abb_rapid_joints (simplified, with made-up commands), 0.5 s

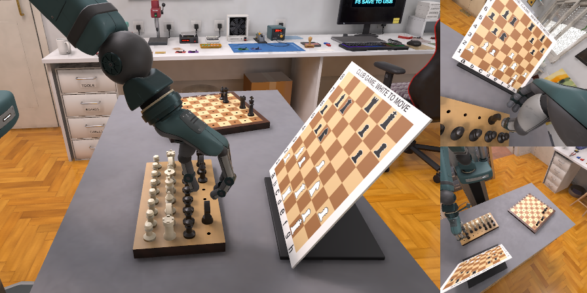R joints 18 32 100 11 0, 645 -178 949, 0 0 -100, 95 -31 0, 23, tips 15 28 125, 24 66 125, 7 66 125. Torso joints 615. Camera 675 -660 1274, -1 89 -46, 100 1 0
MoveAbsJ [18.3,31.9,100.3,11.0,-0.2], v10, fine, tool0;
g_MoveTo 22.7;
Set_thumb [15.3,28.1,124.6];
Set_index [23.8,65.5,125.1];
Set_middle [6.6,66.1,125.4];
Set_torso [615.2];

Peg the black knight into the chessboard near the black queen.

MoveAbsJ [18.4,35.8,101.3,6.1,-0.2], v80, fine, tool0;
g_MoveTo 22.9;
Set_thumb [15.4,27.7,124.7];
Set_middle [6.6,65.6,124.9];
